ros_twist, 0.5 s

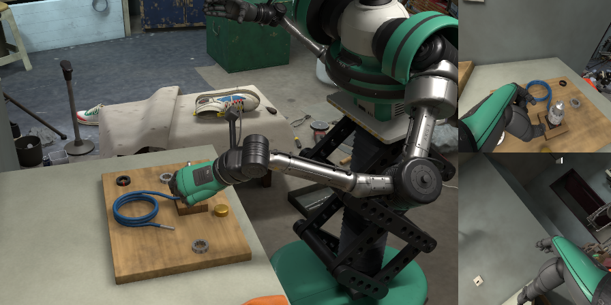R 267 -433 1093, 77 63 0, 59 -72 36, 96, tips 15 -12 123, 21 106 124, 4 106 125, -13 107 122, -28 104 102. L 600 151 908, -12 -61 -79, -99 17 2, 28, tips 15 -17 125, 15 -77 126, 6 -44 70, -10 -40 61, -22 -41 55. Base. Camera 920 1068 1583, -35 -78 -52, -91 41 0

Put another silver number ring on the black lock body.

right_twist: {linear: {x: 0.000, y: 0.000, z: 0.000}, angular: {x: 0.00, y: 0.00, z: 0.00}}
right_gripper: {position: 0.096}
right_thumb: {thumb_x: 0.000, thumb_y: 0.000, thumb_z: 0.000}
right_index: {index_x: 0.000, index_y: 0.000, index_z: 0.000}
right_middle: {middle_x: 0.000, middle_y: 0.000, middle_z: 0.000}
right_ring: {ring_x: 0.000, ring_y: 0.000, ring_z: 0.000}
right_little: {little_x: 0.000, little_y: 0.000, little_z: 0.000}
left_twist: {linear: {x: 0.013, y: 0.087, z: -0.040}, angular: {x: 0.01, y: -0.02, z: 0.72}}
left_gripper: {position: 0.028}
left_thumb: {thumb_x: 0.000, thumb_y: 0.000, thumb_z: 0.000}
left_index: {index_x: 0.000, index_y: 0.000, index_z: 0.000}
left_middle: {middle_x: 0.000, middle_y: 0.001, middle_z: 0.004}
left_ring: {ring_x: 0.000, ring_y: -0.001, ring_z: 0.005}
left_little: {little_x: -0.001, little_y: 0.001, little_z: 0.005}
cmd_vel: {linear: {x: 0.000, y: 0.000}, angular: {z: 0.000}}
